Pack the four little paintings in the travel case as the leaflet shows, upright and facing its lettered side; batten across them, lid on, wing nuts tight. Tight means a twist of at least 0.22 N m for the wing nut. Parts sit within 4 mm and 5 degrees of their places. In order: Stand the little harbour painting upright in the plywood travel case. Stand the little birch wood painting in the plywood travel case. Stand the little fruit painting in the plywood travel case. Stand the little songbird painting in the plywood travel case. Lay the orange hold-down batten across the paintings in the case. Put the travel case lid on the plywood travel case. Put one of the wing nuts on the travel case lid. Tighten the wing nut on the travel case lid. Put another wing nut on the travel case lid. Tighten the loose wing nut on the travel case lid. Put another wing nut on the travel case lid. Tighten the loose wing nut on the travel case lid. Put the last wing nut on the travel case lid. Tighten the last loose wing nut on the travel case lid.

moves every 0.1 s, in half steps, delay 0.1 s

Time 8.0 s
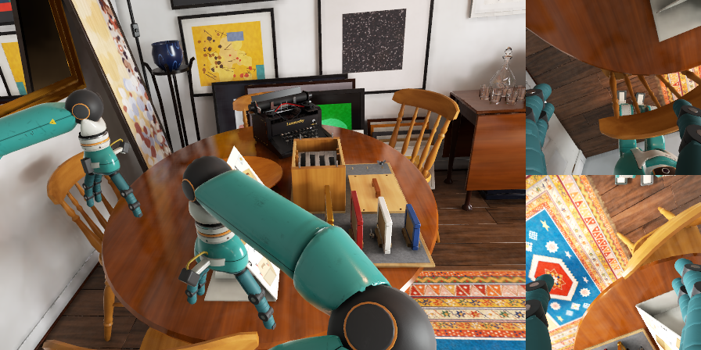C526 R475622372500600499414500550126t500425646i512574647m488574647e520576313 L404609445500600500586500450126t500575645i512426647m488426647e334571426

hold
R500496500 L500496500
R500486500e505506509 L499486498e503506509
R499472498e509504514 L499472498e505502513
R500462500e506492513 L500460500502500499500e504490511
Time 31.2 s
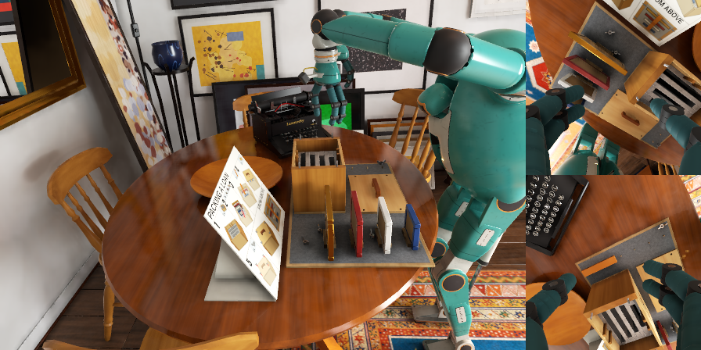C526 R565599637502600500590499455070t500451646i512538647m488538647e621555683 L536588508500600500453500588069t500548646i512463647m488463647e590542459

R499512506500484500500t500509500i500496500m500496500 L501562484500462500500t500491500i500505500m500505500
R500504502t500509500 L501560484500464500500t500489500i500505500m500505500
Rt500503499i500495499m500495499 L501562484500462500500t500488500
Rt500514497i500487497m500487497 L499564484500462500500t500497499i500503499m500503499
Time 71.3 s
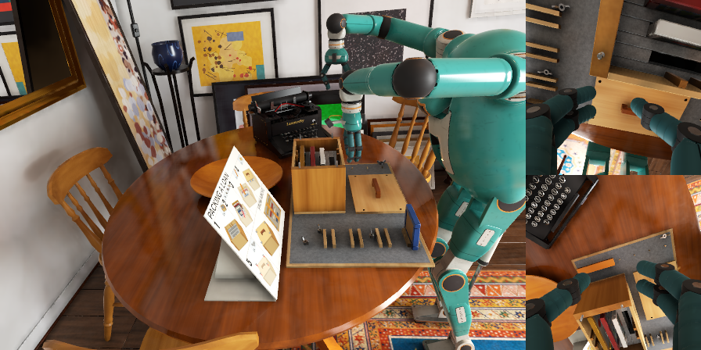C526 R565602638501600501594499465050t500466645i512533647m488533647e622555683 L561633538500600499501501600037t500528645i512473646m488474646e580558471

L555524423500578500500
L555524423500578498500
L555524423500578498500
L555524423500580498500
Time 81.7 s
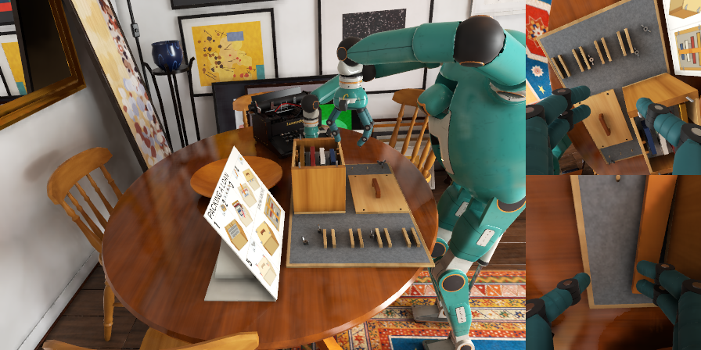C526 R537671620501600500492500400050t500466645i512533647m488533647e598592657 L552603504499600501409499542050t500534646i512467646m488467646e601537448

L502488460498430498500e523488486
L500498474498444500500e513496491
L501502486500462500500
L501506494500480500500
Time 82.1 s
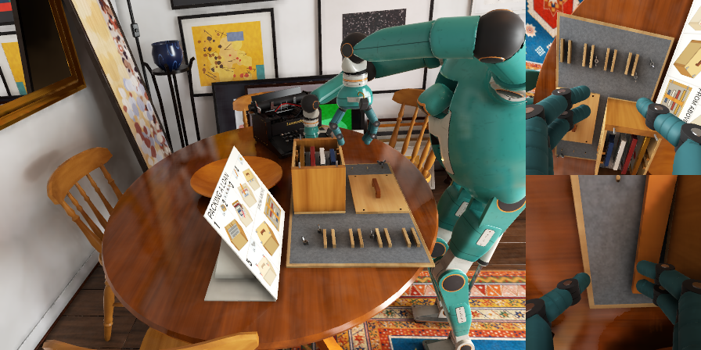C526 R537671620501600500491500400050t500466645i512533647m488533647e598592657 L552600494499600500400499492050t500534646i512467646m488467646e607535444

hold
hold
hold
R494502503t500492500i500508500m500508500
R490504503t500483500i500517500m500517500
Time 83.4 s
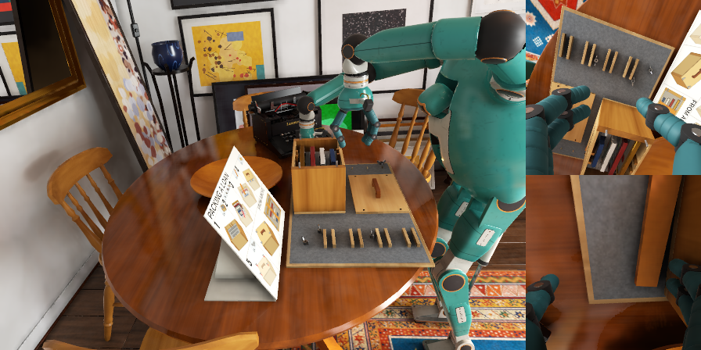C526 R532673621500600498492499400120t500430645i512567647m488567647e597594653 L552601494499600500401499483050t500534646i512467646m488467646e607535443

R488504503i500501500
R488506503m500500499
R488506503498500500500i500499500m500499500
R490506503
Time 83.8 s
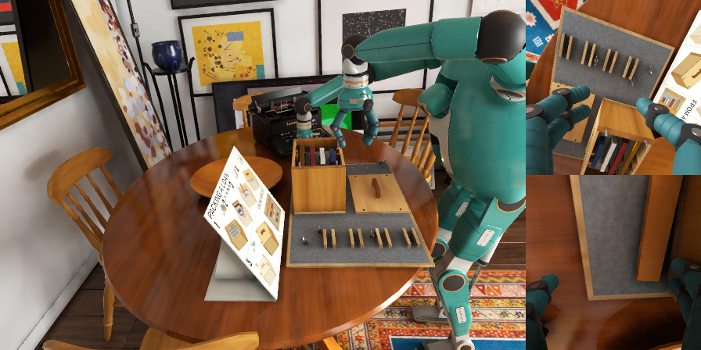C526 R529674622500600498492498400121t500430645i512569647m488569647e596594651 L552601494499600500401499483050t500534646i512467646m488467646e607535443

R490504503
R488504503
R488506503498502502500
R490506503
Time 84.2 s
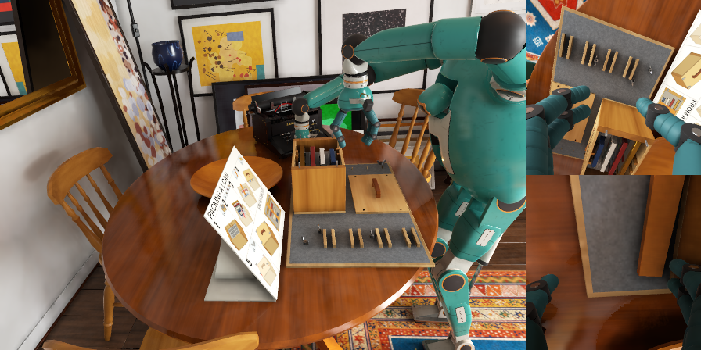C526 R527675622500600497492497400120t500430645i512568647m488568647e595595648 L552601494499600500401499483050t500534646i512467646m488467646e607535443

R490506503498500500500
R490504503
R494504503
hold
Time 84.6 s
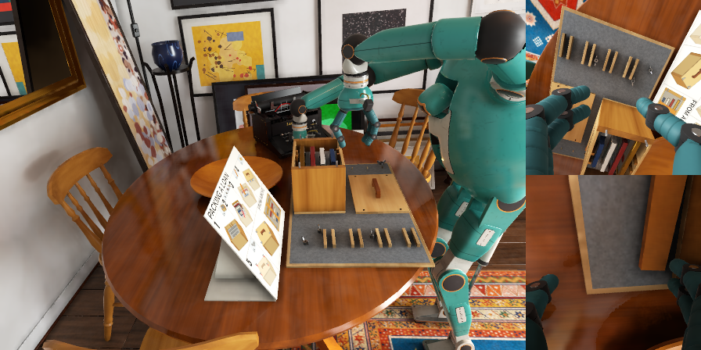C526 R525676623500600495491495401120t500430645i512568647m488568647e594596645 L552601494499600500401499483050t500534646i512467646m488467646e607535443

hold
hold
R500504498
R499510494500498500500
R499514494
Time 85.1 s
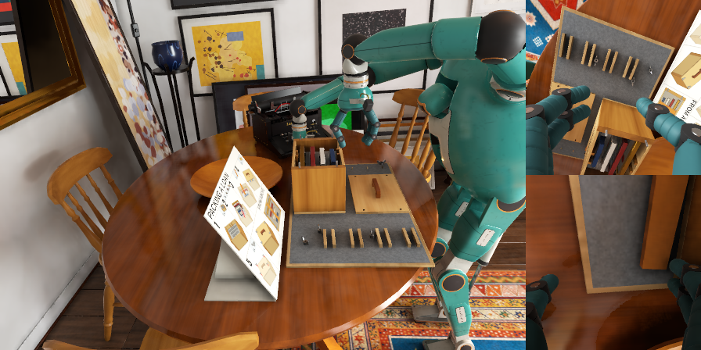C526 R524677623499600495491495401120t500430645i512568647m488568647e594596645 L552601494499600500401499483050t500534646i512467646m488467646e607535443

R500512498
R500510500
R500510500
hold
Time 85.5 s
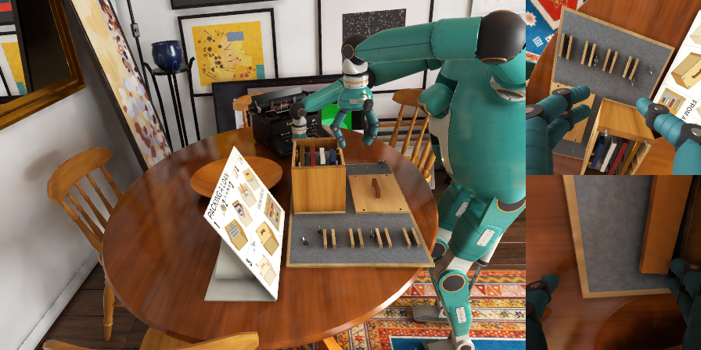C526 R524679622500600495492495400121t500430645i512568646m488568647e594598643 L552601494499600500401499483050t500534646i512467646m488467646e607535443

hold
hold
R502500502500506500500t500509500i500491500m500492500
R507502505500510498500t500512500i500488500m500489500
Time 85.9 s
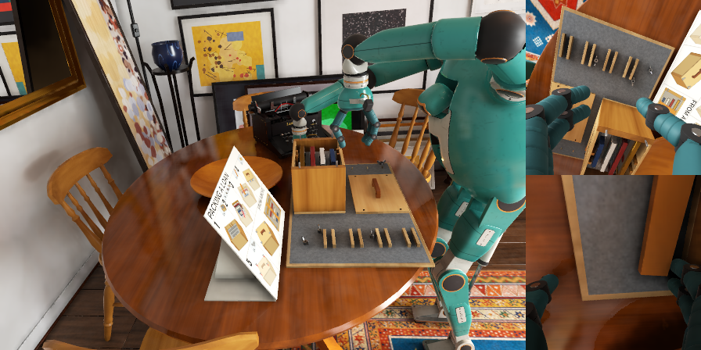C526 R524680622500600495492495400121t500430645i512568646m488568647e594598643 L552601494500600500401499483050t500534646i512467646m488467646e607535443

R513502513500518498500t500511500i500488500m500489500
R518498516502524500500t500507500i500488500m500489500e509492535
R520498522504528500500t500505500i500488500m500489500
R524498522504528500500t500504500i500488500m500489500
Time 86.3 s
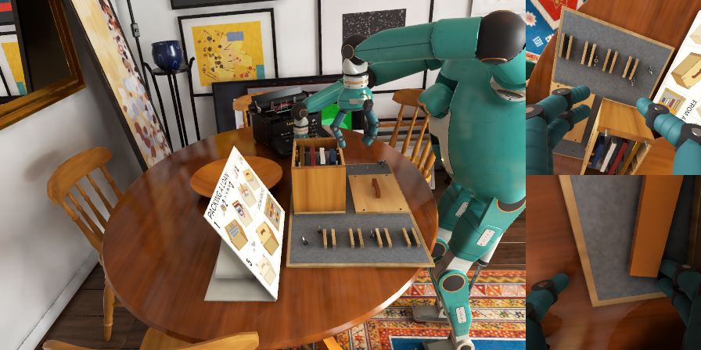C526 R527680625500600496479496402095t500443646i512555647m488556647e595598647 L552601494500600500401500483050t500534646i512467646m488467646e607535443

R526498522504530498500t500506500i500488500m500489500
R528498521502532498500t500507500i500488500m500489500
R528498519502534498500t500509500i500495500m500489500
R528498519502534498500t500509500i500495500m500495500
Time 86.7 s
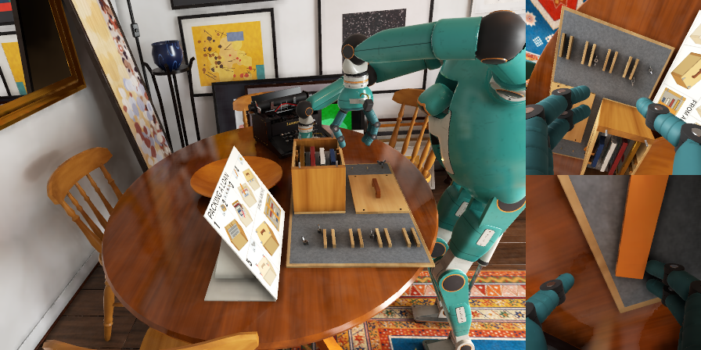C526 R532680629500600498458499409075t500449646i512540647m488543647e599597655 L552601494499600500401499483050t500534646i512467646m488467646e607535443

R528500517502530500500t500509500i500497500m500496500
R525500514500528500500t500509500
R523500510500526500500t500502499i500495499m500494499
R519500506500520500500t500513498i500487498m500487498
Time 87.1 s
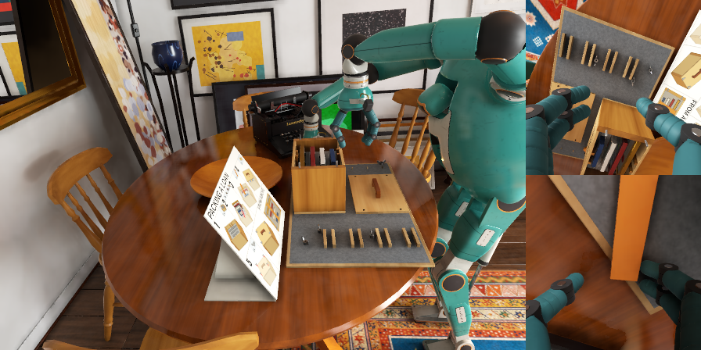C526 R538679633500600500438500422059t500460646i512536647m488536647e603596662 L552601494500600500401500483050t500534646i512467646m488467646e607535443

R513500493500510500500t500505500i500497500m500497500
R510498479t500501501i500503501m500503501
R511500471t500496501m500507501
R511500471
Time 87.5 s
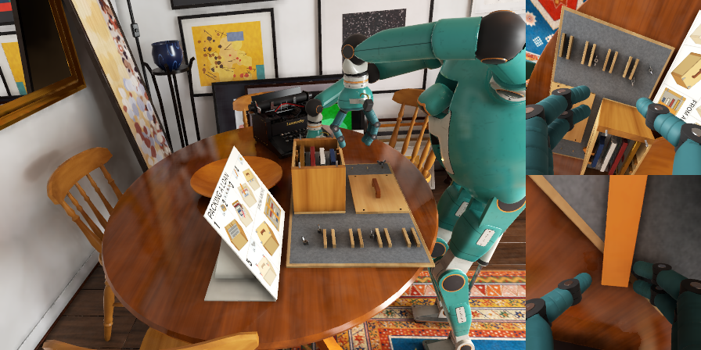C526 R542679632500600500431500428047t500467645i512531646m488531647e605596664 L552601494500600500401499483050t500534646i512467646m488467646e607535443

R511500471e494496497
R509498471
R509498471
R509498471
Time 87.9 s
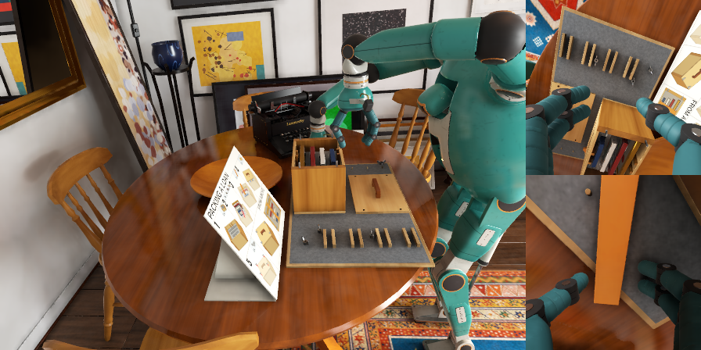C526 R544679626500600500431500428053t500464646i512534647m488535647e604596663 L552601494500600500401500483050t500534646i512467646m488467646e607535443

R512500473
R510500475
R507500485
hold
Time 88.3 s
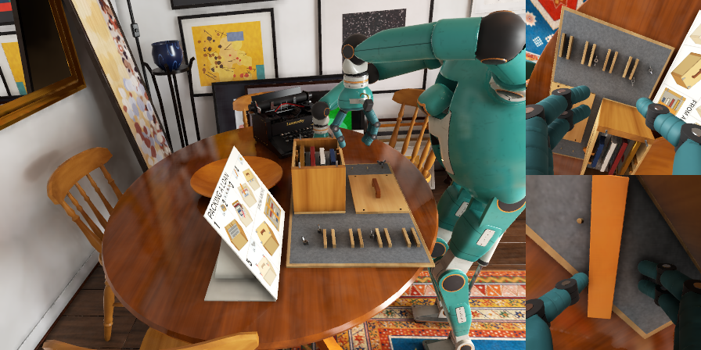C526 R546679620500600500431500428054t500464646i512534647m488535647e603596662 L552601494499600500401499483050t500534646i512467646m488467646e607535443

R500500500
hold
hold
R506502499500506500500t500504500i500496500m500496500
R510504501500512500500t500512500i500488500m500488500
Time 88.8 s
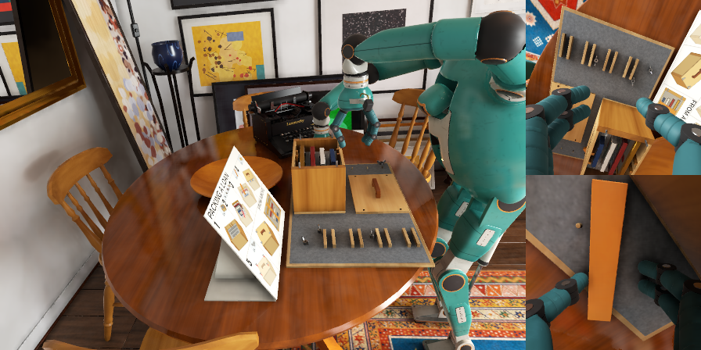C526 R547679619500600500431500428054t500464646i512534647m488535647e603596662 L552601494500600500401499483050t500534646i512467646m488467646e607535443

R512504501500514498500t500512500i500488500m500488500
R512502501498514498500t500513500i500487500m500487500
R512504501498514500500t500504499i500497499m500497499
R510504501500512500500t500512496i500490497m500490497
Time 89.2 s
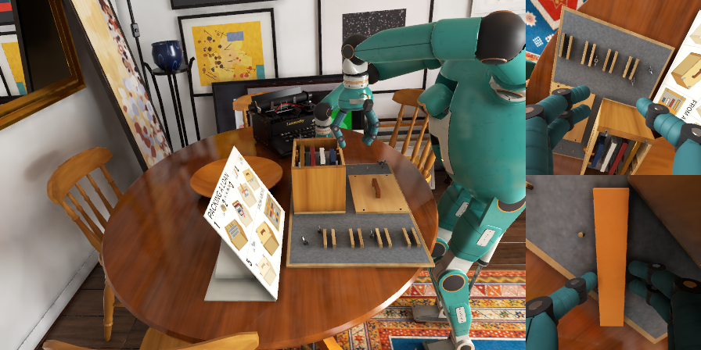C526 R549680619501600499424500434030t500476646i512523647m488523647e604597663 L552601494500600500401500483050t500534646i512467646m488467646e607535443

R508504501t500521491i500484494m500484494
R504502502500502500500t500526488i500479492m500480492
Rm500481493
Rt500524489m500480493
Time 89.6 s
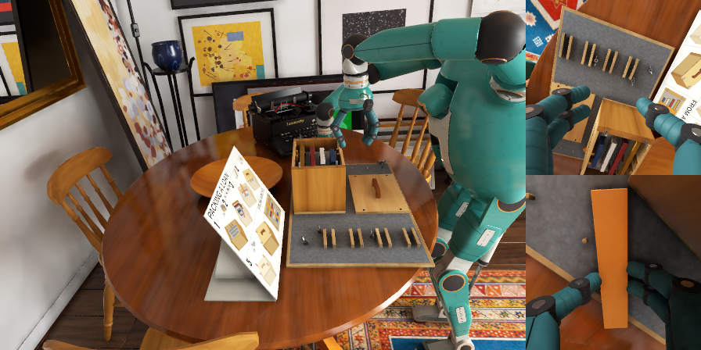C526 R551680619501600499421500439024t500479645i512521646m488521646e605597665 L552601494499600500401499483050t500534646i512467646m488467646e607535443

hold
hold
R500470500500498500500
R500436500500492500500
R498406498500484500500
